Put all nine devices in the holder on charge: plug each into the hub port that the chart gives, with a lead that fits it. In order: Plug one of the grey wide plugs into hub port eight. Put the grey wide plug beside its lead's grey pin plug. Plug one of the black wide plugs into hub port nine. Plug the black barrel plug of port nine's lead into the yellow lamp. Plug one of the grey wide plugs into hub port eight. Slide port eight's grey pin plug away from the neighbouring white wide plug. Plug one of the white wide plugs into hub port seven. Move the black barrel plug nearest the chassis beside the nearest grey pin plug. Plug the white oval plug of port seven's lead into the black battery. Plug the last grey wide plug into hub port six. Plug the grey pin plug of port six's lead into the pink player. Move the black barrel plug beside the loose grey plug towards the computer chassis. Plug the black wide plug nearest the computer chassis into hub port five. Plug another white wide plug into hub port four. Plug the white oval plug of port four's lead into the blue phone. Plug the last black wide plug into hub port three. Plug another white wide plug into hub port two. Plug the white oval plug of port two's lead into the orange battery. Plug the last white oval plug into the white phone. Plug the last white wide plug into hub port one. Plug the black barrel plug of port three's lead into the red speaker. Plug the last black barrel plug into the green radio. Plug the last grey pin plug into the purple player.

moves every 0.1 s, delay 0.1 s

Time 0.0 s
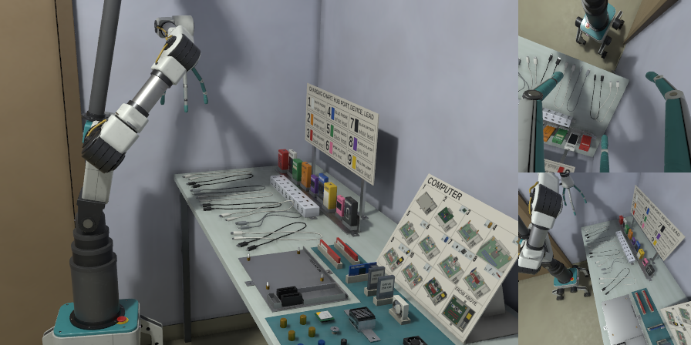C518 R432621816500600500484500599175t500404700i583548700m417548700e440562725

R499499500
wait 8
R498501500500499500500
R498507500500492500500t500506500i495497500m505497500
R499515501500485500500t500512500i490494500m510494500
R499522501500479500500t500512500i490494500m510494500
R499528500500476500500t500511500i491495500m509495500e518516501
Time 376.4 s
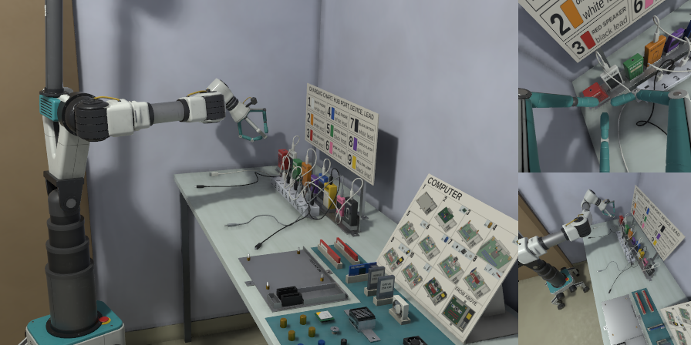C518 R511663843566573515449559437024t500482667i516509668m484509668e460607740

R471520505495500523500
R473521504495500524500
R473522504495500524500
R474523504495500523500
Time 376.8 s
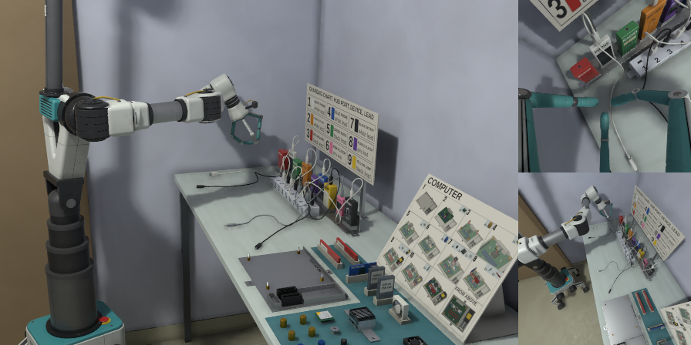C518 R501671844545589510436540434024t500482667i516509668m484509668e457608745

R473525504495500523500
R473528504495500523500
R472531504495500522500
R471534504495500519500
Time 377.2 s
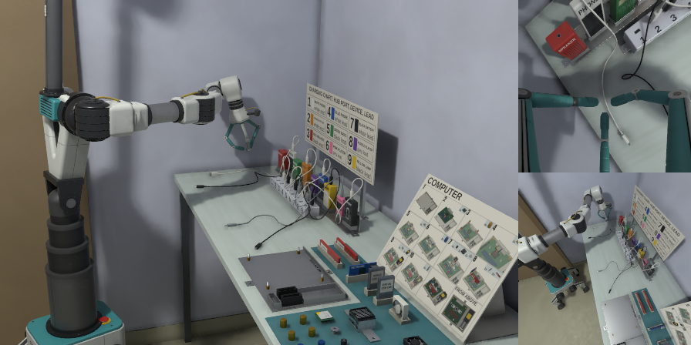C518 R491680845520598505428518433024t500482667i516509668m484509668e450611753

R471536502496500515500
R475533501498500509500
R481526499
R489516498
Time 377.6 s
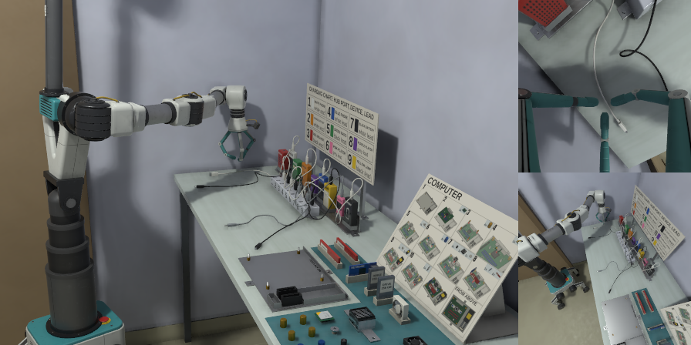C518 R481691847501600500426501432024t500482667i516509668m484509668e440615763

hold
hold
R497499499
hold
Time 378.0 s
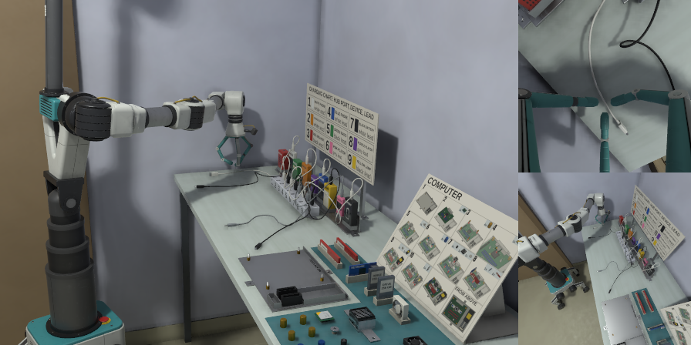C518 R479696846500600500426500433024t500482667i516509668m484509668e441618761

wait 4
R497498498
R497498497
hold
hold
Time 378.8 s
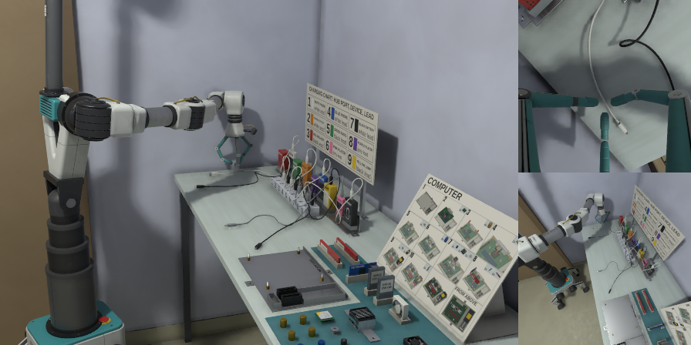C518 R479695846501600500426500432024t500482667i516509668m484509668e442618761

hold
hold
R490500498
R481501497500501500500e509501493
R471503495e515504486
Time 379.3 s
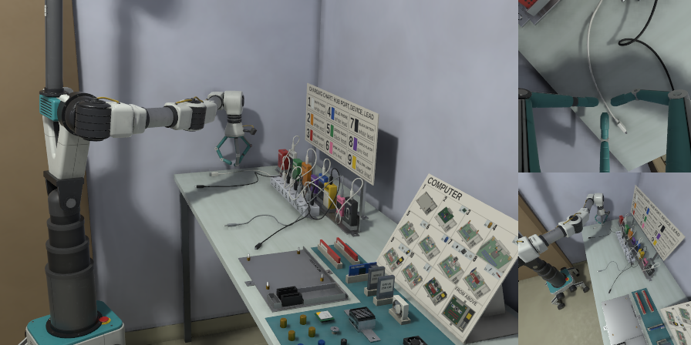C518 R478696846500600500426500433024t500482667i516509668m484509668e443618760

R464504495e515506485
R459508494500501501500e513509486
R459511494
R466515495
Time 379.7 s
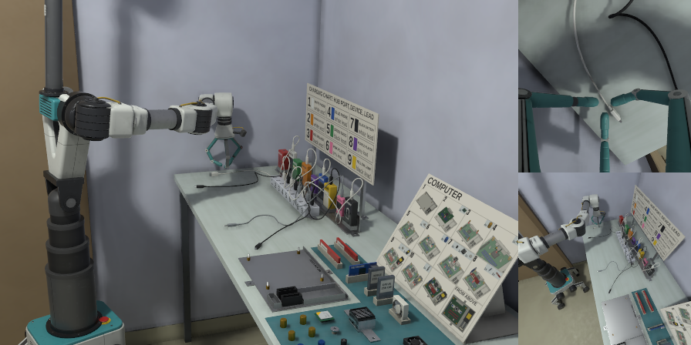C518 R467698845501600500425501433024t500482667i516509668m484509668e448620754

R476519496
R486519498
R493516499
R496510501
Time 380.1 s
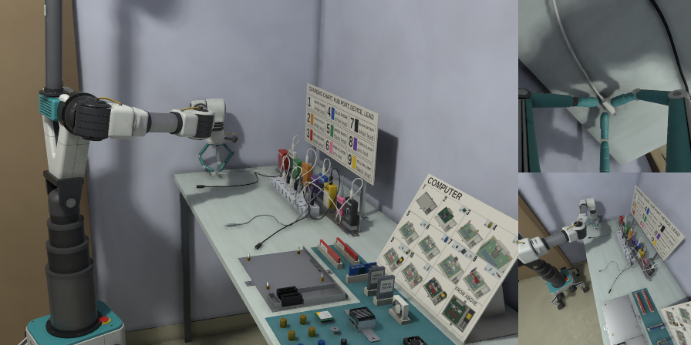C518 R459704843500600500425500434024t500482667i516509668m484509668e450624752

R497504502
R497500504
R497499505
R496499505
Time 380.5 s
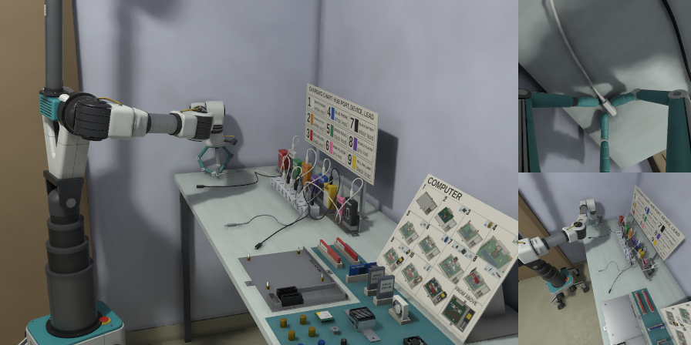C518 R459706844500600500425500434024t500482667i516509668m484509668e449625752

R496499505
R497499504
R498498503
R498495502
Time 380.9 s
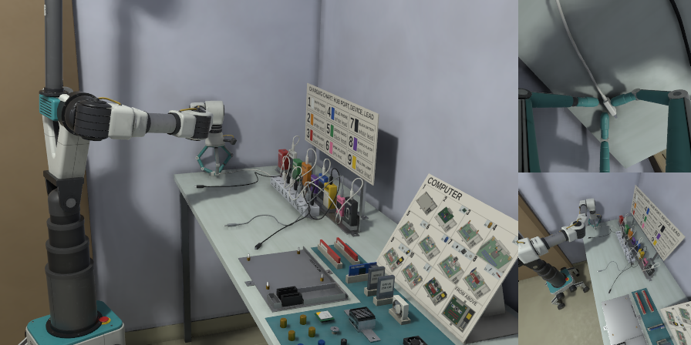C518 R458706846500600500425500434024t500482667i516509668m484509668e447625754

R496491500
R492487498
R487485496
R481486494
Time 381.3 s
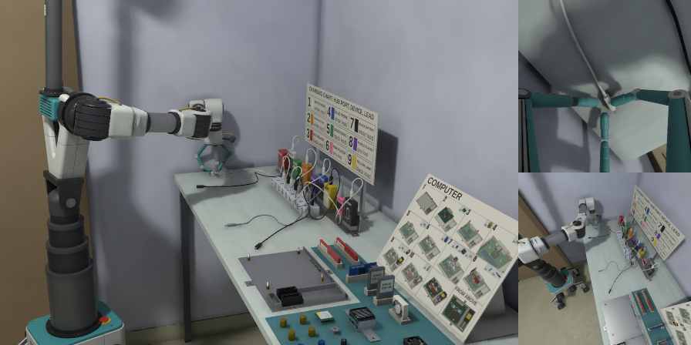C518 R457703846500600500425500434024t500482667i516509668m484509668e447624754

R478489493
R479493493
R482496494
R488498496
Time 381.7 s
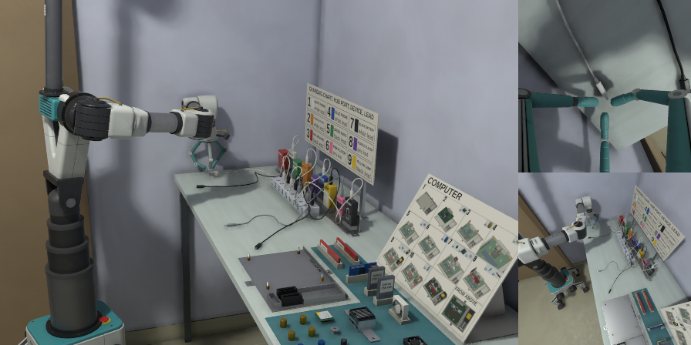C518 R451700844500600500425500434024t500482667i516509668m484509668e450624751

hold
R497499499
hold
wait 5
R500499501
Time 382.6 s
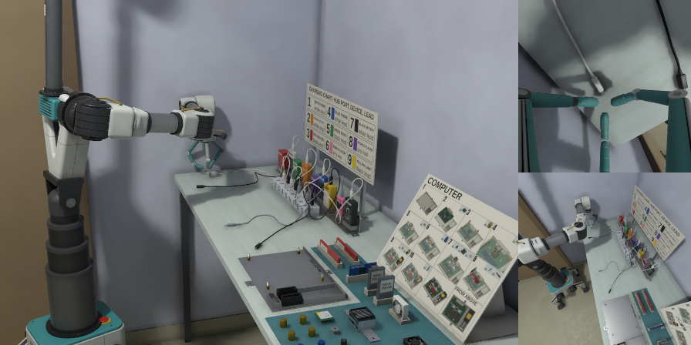C518 R449700843500600500425500434024t500482667i516509668m484509668e450624751

hold
hold
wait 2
R505499499500499499500
R512499497500497499500
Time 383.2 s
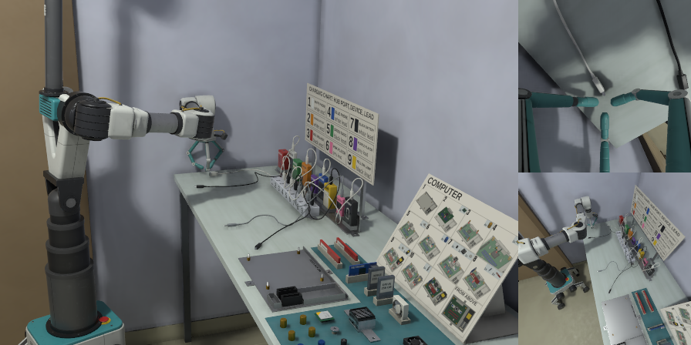C518 R449700843500600500425500434024t500482667i516509668m484509668e450624751

R520499495500494500500
R525499494500493500500
R527500494500493500500
R526501494500495500500
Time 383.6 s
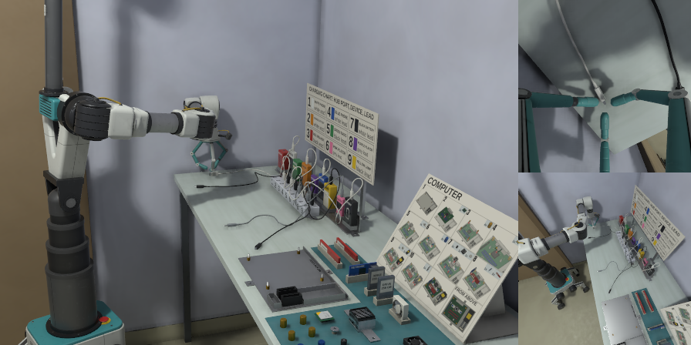C518 R455700842500600500429500430024t500482667i516509668m484509668e451624750

R523504495
R519506496e500499500
R512508498500499499500
R506508500
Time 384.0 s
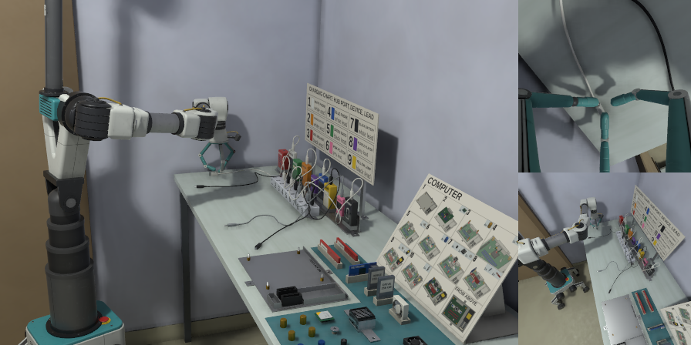C518 R463701840499600500432500427024t500482667i516509668m484509668e452624749

R501506502
R499503504
R497500505500500500500
R497499507
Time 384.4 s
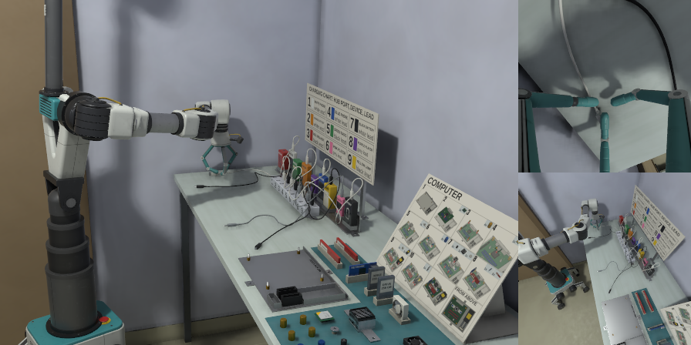C518 R465704841500600500432500426024t500482667i516509668m484509668e451624749

R496498508
R497498508
R497499508
R497500508
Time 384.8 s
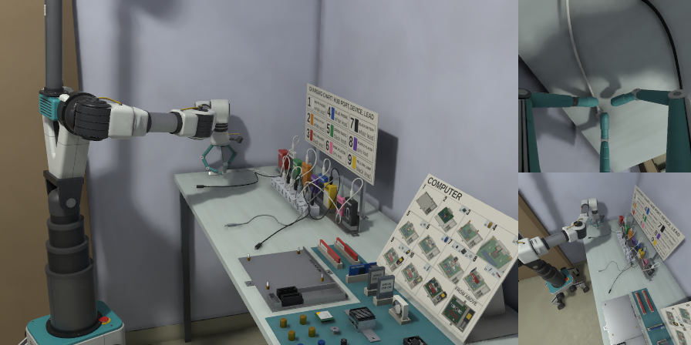C518 R464704843500600500432500426024t500482667i516509668m484509668e449624752

R497501508
R497501506
R497502505
R498502503
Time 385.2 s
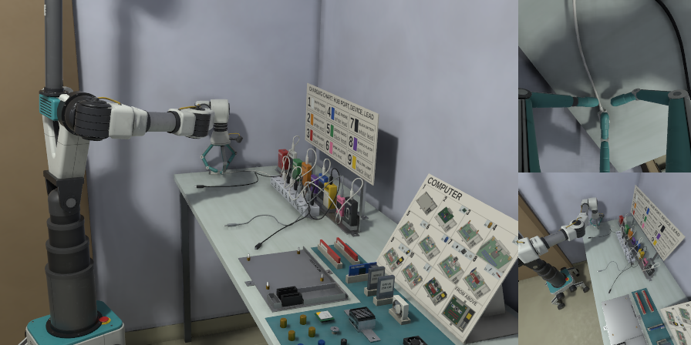C518 R463704846500600500432500426024t500482667i516509668m484509668e446624755

R499502501
R499502500
hold
hold
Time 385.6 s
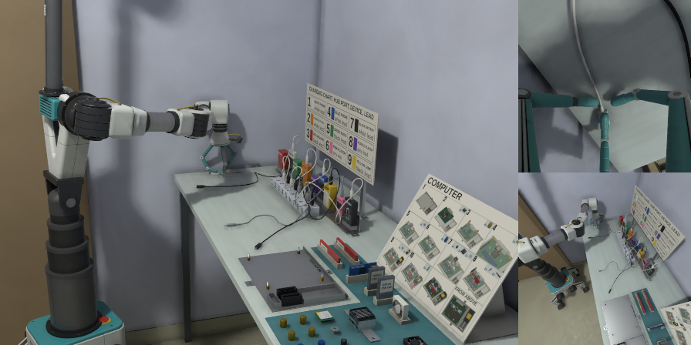C518 R463705847500600500432500426024t500482667i516509668m485509667e445624756

hold
hold
hold
R499500498
R500500495
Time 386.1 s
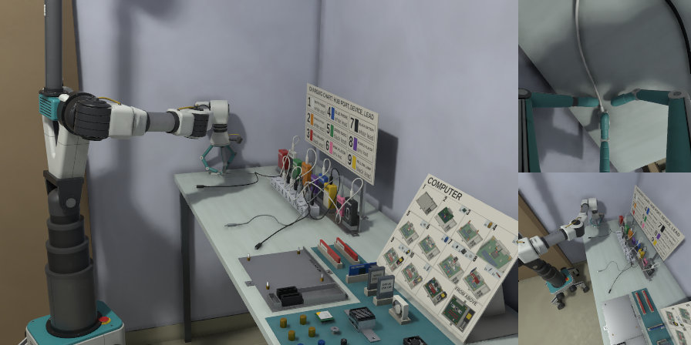C518 R463705847500600500432500426023t500482667i516509668m485509667e445624756

R501500493
R501500491m500501502
R502500491
R501499493
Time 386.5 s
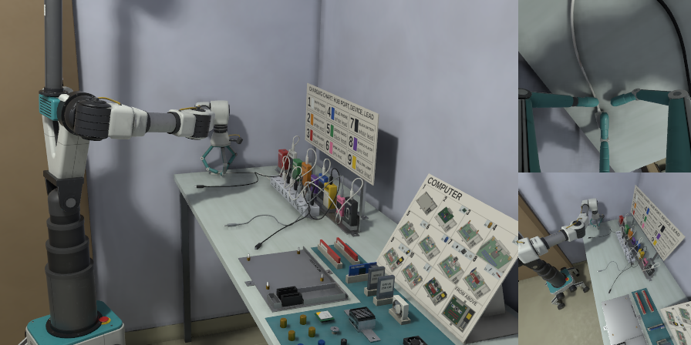C518 R464705845500600500432500426023t500482667i516509668m485509667e447624754

R500498495m499501502
R500496497m499500501
R500491499500502500500m500500499
R502488500500506500500m500499499
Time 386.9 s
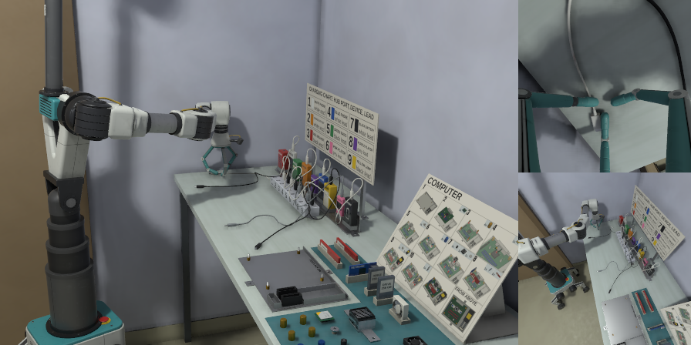C518 R464705843500600500432500427024t500482667i516509668m484510669e449625752

R508486502500511500500
R514486502500515500500
R520488503500518500500
R522492503500519500500
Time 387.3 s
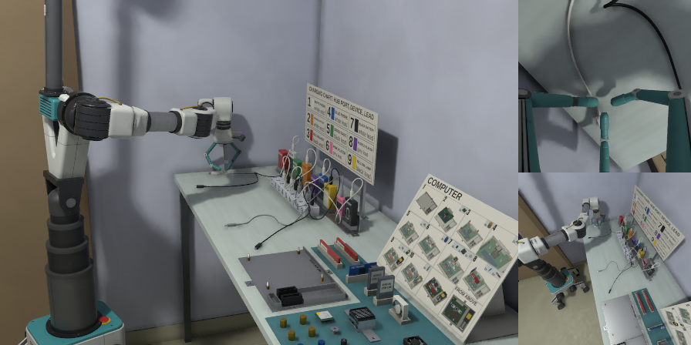C518 R468701844500600500424500435024t500482667i516509668m484509668e449623753

R521495503500516499500
R517497503500512499500
R510497502
R505498500
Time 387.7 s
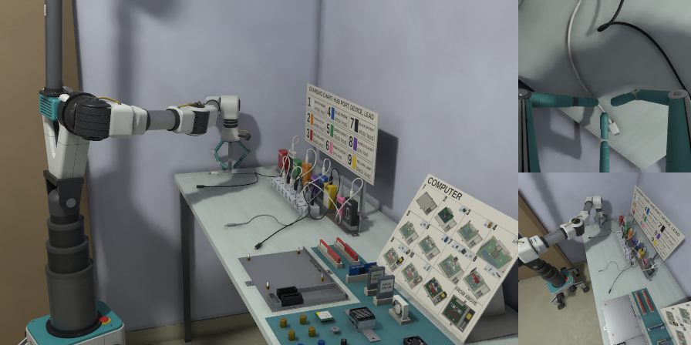C518 R475700845500600500414500449024t500482667i516509668m484509668e446621756

hold
hold
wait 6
R497498499
hold
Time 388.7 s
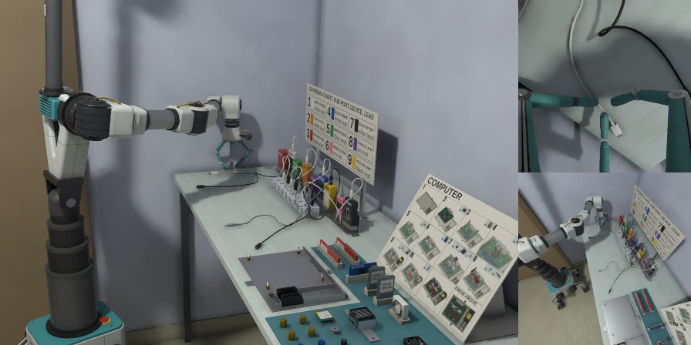C518 R476700845500600500413500451024t500482667i516509668m484509668e445621757

hold
hold
R491499499500498500500t500497500i502501500m498502500
R483499499500495500500t500492500i507504500m493504500
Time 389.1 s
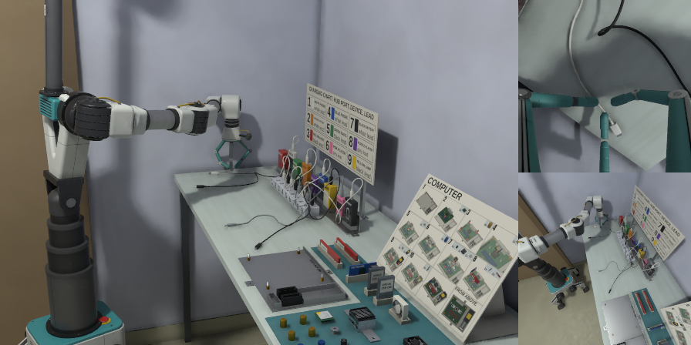C518 R475699845500600500413500451024t500482667i516509668m484509668e445621757

R474499500500490500500t500487502i511506502m489507502e506501495
R468499500500486500500t500490502e506501495
R463500501500484500500m495503501e505500496
R459501502500483500500e502503498
